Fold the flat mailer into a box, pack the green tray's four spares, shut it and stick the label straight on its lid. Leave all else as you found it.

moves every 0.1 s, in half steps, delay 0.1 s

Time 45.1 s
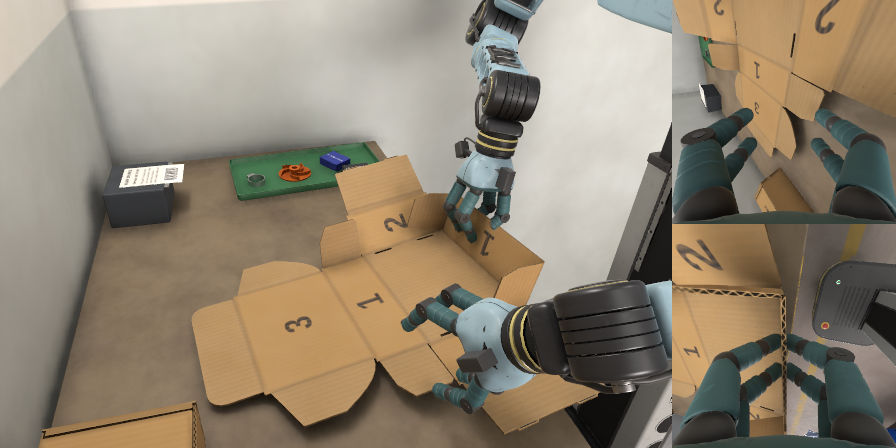C534 R557619428484597485592521533000t519492628i519505627m481506628r481492628e579560511 L530611353457570557542571444063t519540631i519460631m481461631r481540631e628564341

L488582506
L490568530
R502502500 L485548546
R502518500504500502500e508508488 L481528556
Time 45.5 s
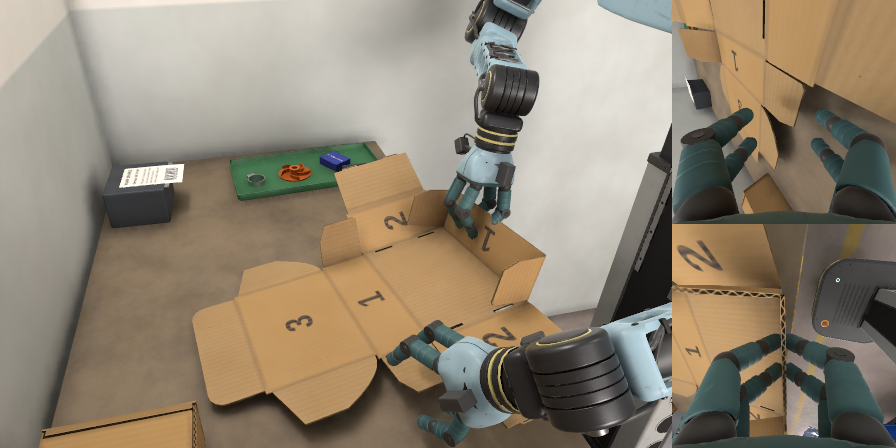C534 R557618428484597484592520533000t519492628i519505627m481506628r481493628e579559512 L527623353456570556543571444063t519540631i519460631m481461631r481540631e622564343

R502538500510500504500 L479512560
R502554500514500506500 L483494552
R502558498514500506500 L487476542e498506520
R502542498510498504500t500510495i500480487r500525483 L488458540t500499500
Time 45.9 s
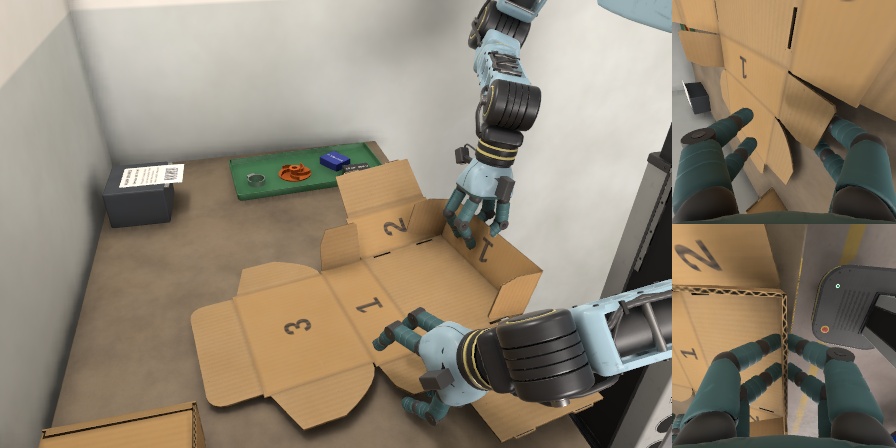C534 R557624428482598489592520533000t519492628i519505628m481506628r481493628e580561509 L524625362456571556543571444064t519541631i519460631m481461631r481540631e620566347

R502522500506498504500 L483444548
L479446560
L475458572
R502500502502500500500 L473478580
